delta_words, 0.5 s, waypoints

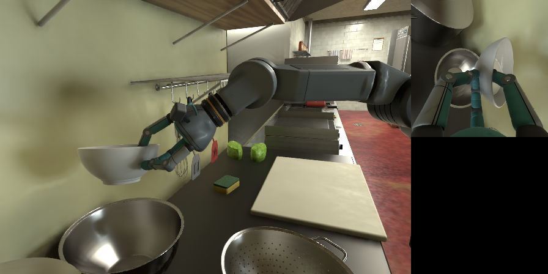R -121 164 438, -83 55 -8, -34 -38 86, 2, tips 0 -8 143, 4 7 144, -8 -5 141. Camera 485, -1 27 96, 100 4 0

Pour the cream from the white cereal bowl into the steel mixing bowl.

R left 35 down 74 near 38 ccw 2 open 29t500524483i475470467m532499479
